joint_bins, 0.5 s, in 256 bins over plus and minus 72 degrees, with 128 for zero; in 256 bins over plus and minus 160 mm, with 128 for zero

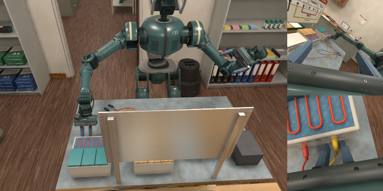R joints 64 54 -67 60 -108 51 7, 641 -473 48, 54 -2 -84, -2 -100 1, 26. L joints 36 39 14 99 -66 88 -16, 465 271 365, 30 -95 -9, -87 -31 38, 109. Torso joints 413. Base. Camera 1347 -248 913, -76 7 -64, 9 100 1

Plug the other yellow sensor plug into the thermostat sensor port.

126 164 134 177 135 133 136 61 101 137 136 160 94 103 171 98 128 128 128 128
